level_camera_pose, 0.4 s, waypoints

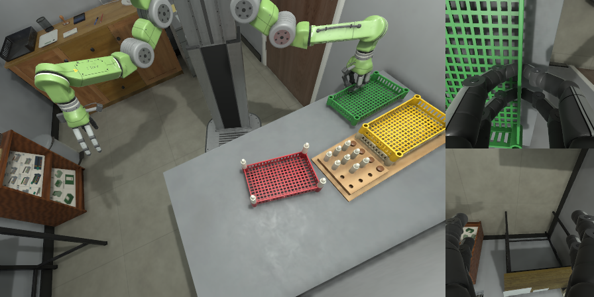R -632 574 429, -17 96 -24, 49 -13 -86, 126, tips 18 -74 147, 18 74 147, -18 74 147, -18 -74 147. L 454 758 695, 5 99 -10, -44 11 89, 0, tips 18 6 145, 18 -6 146, -18 -6 146, -18 7 145. Base. Camera 807, -16 86 49, 98 18 0
R342644357483596476549487414126t500500500i500500500m500500500r500500500 L614689424505599490456511589000t500500500i500500500m500500500r500500500 B500500500

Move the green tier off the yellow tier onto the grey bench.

L613691424505599490456511589000t500470479i500543466m500542467r500458467
